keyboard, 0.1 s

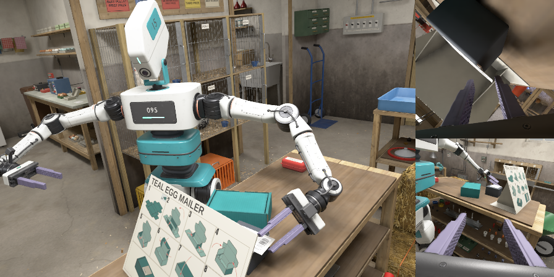R -662 489 1038, 94 18 -29, -29 0 -96, 72. L 110 570 687, -83 27 -48, 49 77 -42, 40. Base. Camera 671, -4 34 94, 99 10 0

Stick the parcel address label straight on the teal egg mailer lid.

L> x20
